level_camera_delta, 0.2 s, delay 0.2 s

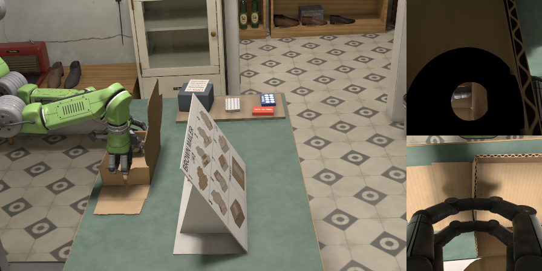R -307 890 1405, -7 99 7, 7 -7 100, 0, tips 19 -5 129, 18 5 129, -18 5 129, -18 -5 129. L -253 928 1627, 71 71 -1, 4 -3 100, 9, tips 18 14 129, 18 -11 126, -18 -11 127, -18 14 128. Base. Camera 949, -3 49 87, 100 6 0

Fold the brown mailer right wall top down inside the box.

R501474455506501494538t500477502i500525502m500525502r500478501 L502503502499503494491t501487494i500513494m500515493r500483491 B500500500
